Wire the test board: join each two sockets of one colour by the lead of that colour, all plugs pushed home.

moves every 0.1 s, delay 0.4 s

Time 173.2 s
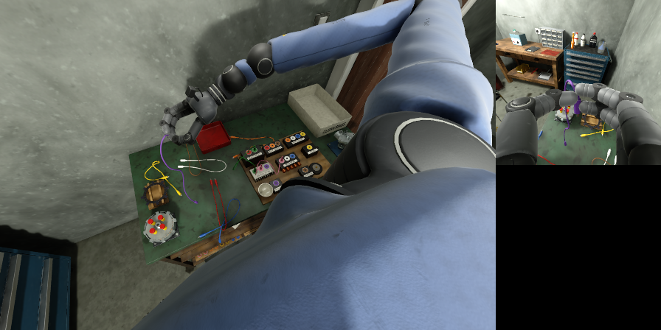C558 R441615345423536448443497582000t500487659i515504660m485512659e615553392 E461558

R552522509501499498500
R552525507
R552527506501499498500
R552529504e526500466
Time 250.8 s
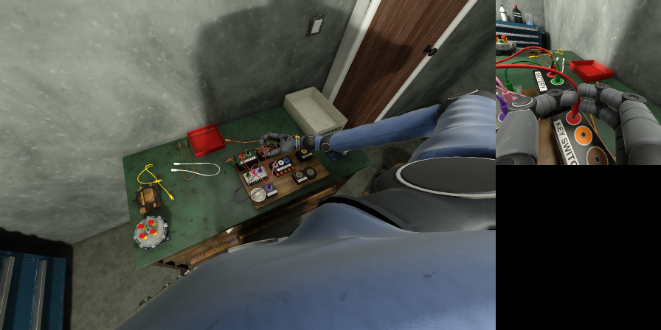C558 R515707407404526511509493599000t500488659i515507659m485511661e650594349 E476558

R499500498t500504497i500499500m500495498
R501501498
R503501498t500504498
R505500497
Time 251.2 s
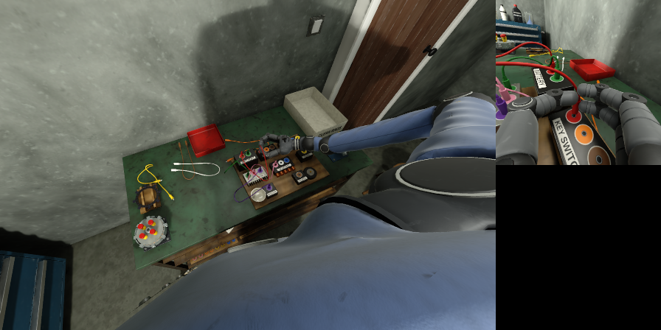C558 R514709407404525511509493599000t500488659i515507659m485511661e649596349 E476558

R505500497
Rt500505497
Rm500494497
Rt500506496i500499499
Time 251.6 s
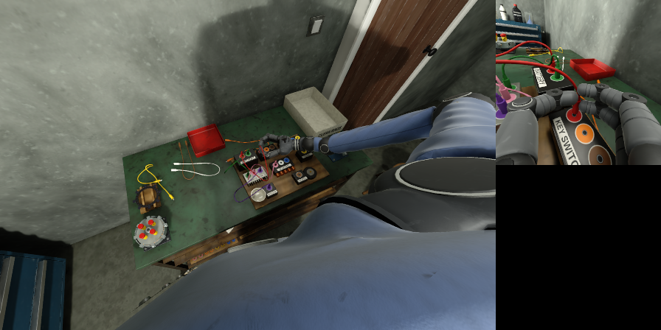C558 R515709407404525511509493599000t500488659i515507659m485512661e649596349 E476558

Ri500498499m500493497
Rt500507495
hold
hold
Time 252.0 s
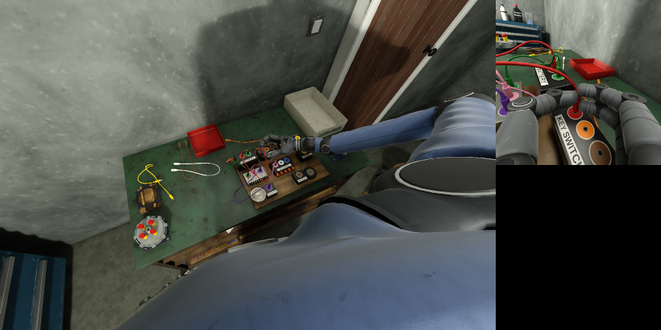C558 R516709407404525511509493599000t500488660i515507659m485512661e650596349 E476558

R500500498500500501500t500508495i500497499m500492496
hold
R500501499501500501500t500509494m500491496
R500503499i500496498m500491495
R501506498t500510493m500490495
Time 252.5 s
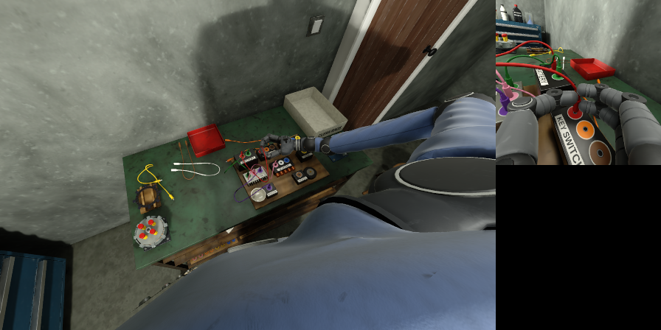C558 R516709407404525511509493599000t500488660i515507658m485511661e650596349 E476558

R501508498t500511493
R501509498
R502510497i500495498m500489495
R501508498t500512492i500495497
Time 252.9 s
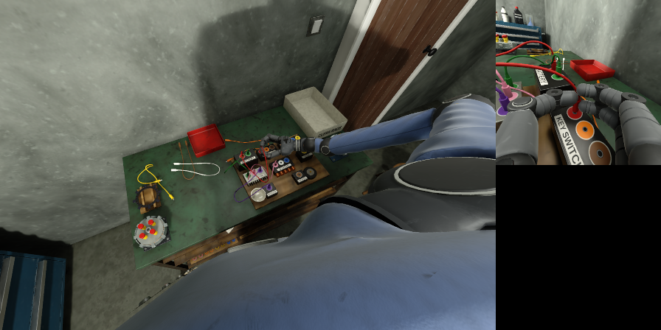C558 R516709407403523511509492599000t500488660i515506659m485511661e649597349 E476558

hold
hold
Rt500513491i500494497m500488494
R500505499e497502503
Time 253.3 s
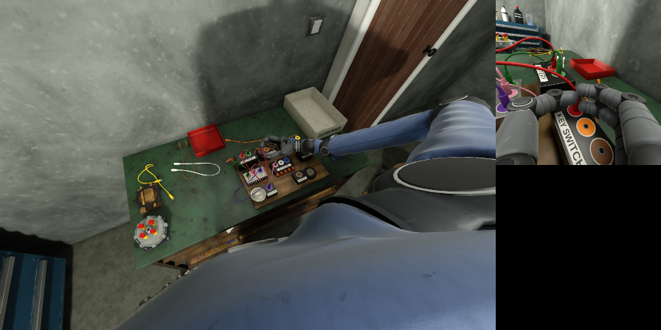C558 R516711407403523511509492599000t500488660i515506658m485511661e649599349 E476558

R500501499t500514490m500487493
R500500499t500512491i500495497m500489494
Rt500504495i500503500m500497497
Rt500494499i500512502m500506499
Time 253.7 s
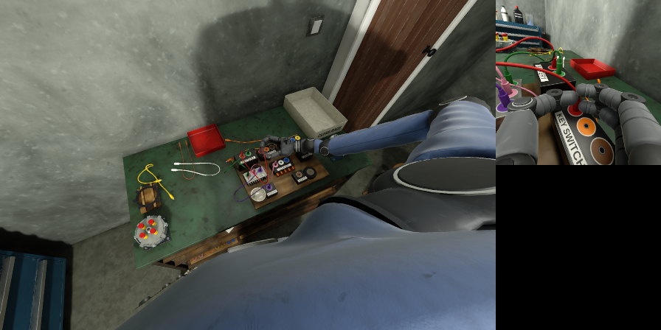C558 R516711408403523511509492599000t500488660i515505658m485511661e648599350 E476558

R500500498t500490501i500515503m500509500
Rt500490501i500515503m500510501
R499498499t500494500i500507501m500506500
Rt500499499i500502500m500502500
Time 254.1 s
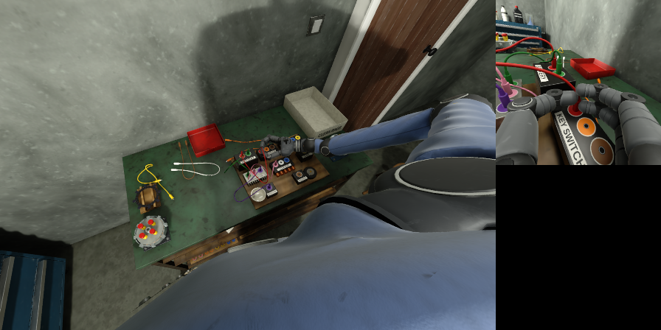C558 R516711407403524511509493599000t500488659i515505658m485511660e649597349 E476558

hold
hold
Ri500499500
hold
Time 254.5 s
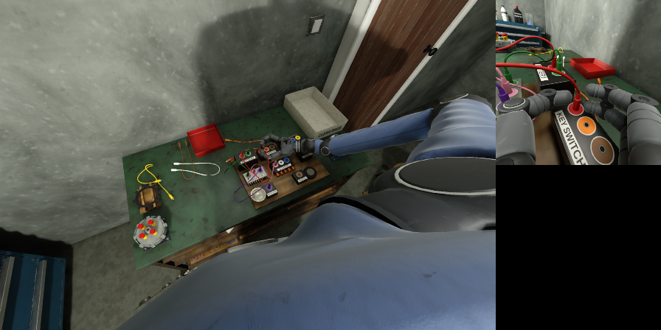C558 R516711407403524511509493599020t500478660i515521660m485520660e648597349 E476558

hold
R505487497t500502499m500499499
R509476497500500498500t500505498i500497498m500497498
R505472502498501490500t500501499i500498499m500499499e518472492
R498472506497501482500t500504498i500496498m500496499e518468492
R492478510496500476500t500506497i500494498m500494498e509473500
R487492514495499472500e494480515
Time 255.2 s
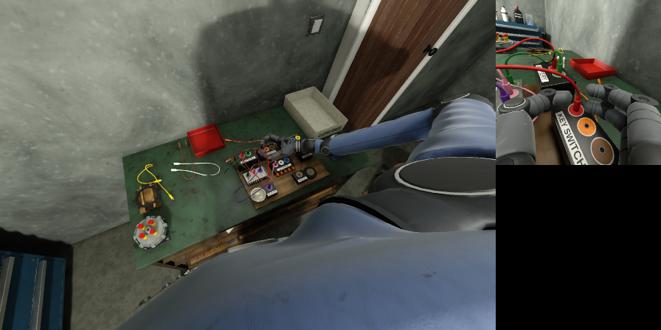C558 R517709406403524511509493599019t500479658i515520660m485521660e650596348 E476558

R483501517495499470500t500496503i500502502m500502502e480490527
R482505518495500468500e469494536
R483507517495501467500t500493504i500505502e456497545
R483507517496501467500t500496502e445502549
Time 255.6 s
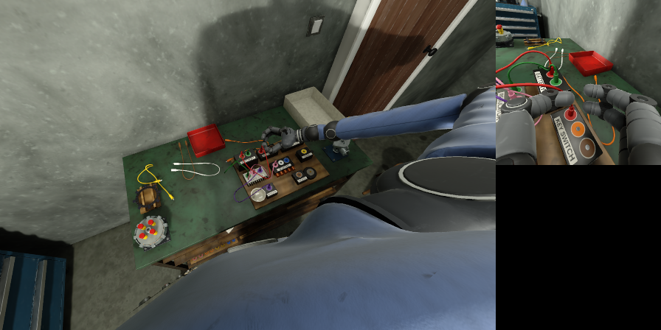C558 R517700409412546511509494599010t500484656i515516658m485517658e657583346 E476558

R484507515497500470500e440510546
R484507513497500473500e436512543
R484508514497501474500
R482510517497501477500t500501499e424511539
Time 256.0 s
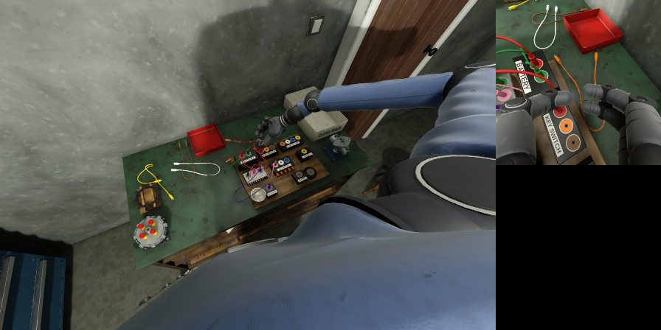C558 R511703417441581506507497600015t500480659i515517660m485518660e644580360 E476558

R480513520497501479500t500502499
R480514519498501483500
R481511518
R488509513
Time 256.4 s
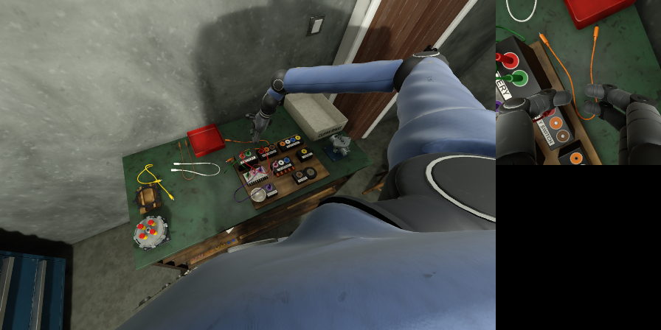C558 R507707423478597503507499600018t500478660i515519660m485518660e618584378 E476558

R495504505501500499500
hold
hold
R499499499
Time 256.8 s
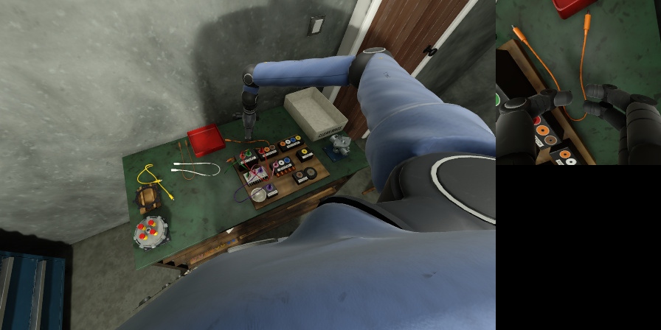C558 R500713432499600499508501600016t500480659i515519660m485518660e593587388 E476558

hold
hold
hold
hold
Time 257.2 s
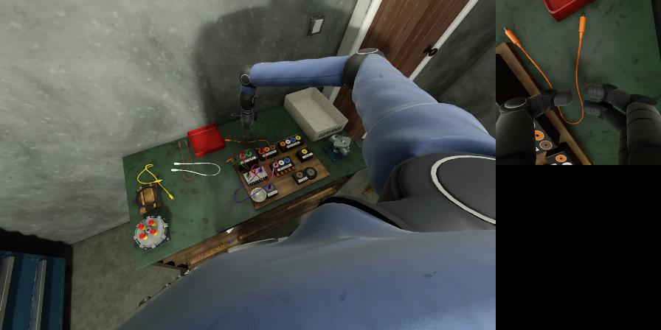C558 R499714434500600500507500600016t500480659i515519660m485518660e590588389 E476558

hold
R494509498500499500500
R488520497500498500500
R486527496500497500500
R486528497501497500500e480515500
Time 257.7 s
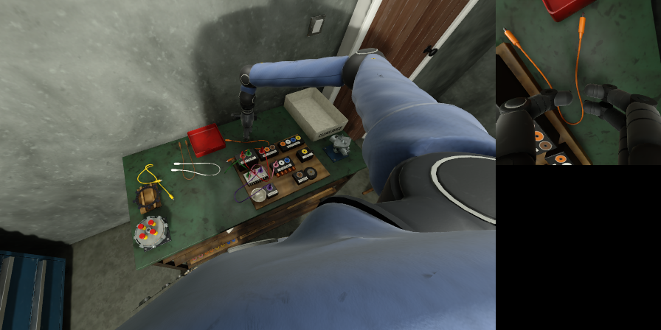C558 R499714434500600500508500600016t500480659i515519660m485518660e590588389 E476558

R491525498e484512500
R496518498
R499512498
R500507499
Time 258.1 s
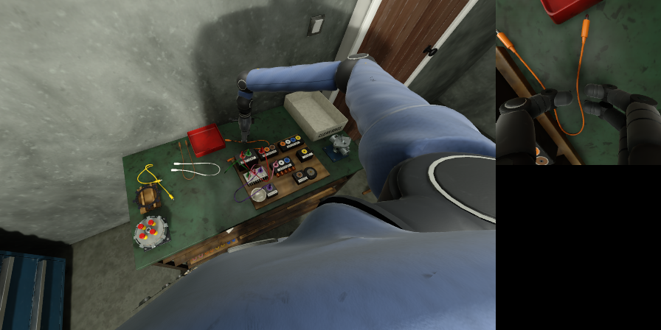C558 R495720433500600500505500600016t500480659i515519660m485518660e584593389 E476558

R500503499500500500500
R500502498
hold
hold
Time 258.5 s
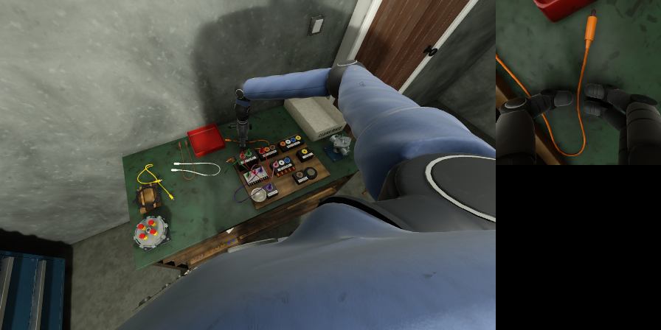C558 R493731433500600500503500600016t500480659i515519660m485518660e580597389 E476558

Rt500504500i500495500m500495500
hold
hold
Rt500503501i500496501m500496501
Ri500496501m500496501
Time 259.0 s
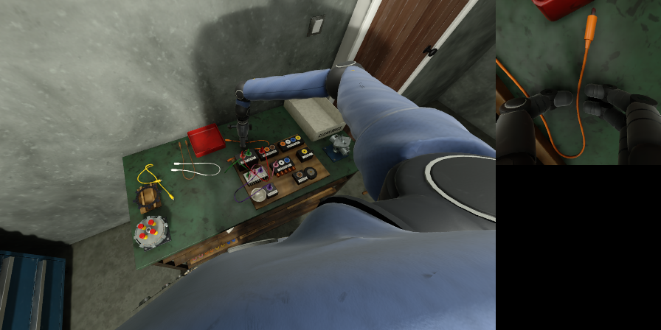C558 R492732433500600500503500600016t500480658i515519660m485518660e580598389 E476558

Rt500503501i500496501m500496501
Rt500503500i500495500m500495500
Rt500504500i500495500m500496500
Rt500504500i500496500m500496500
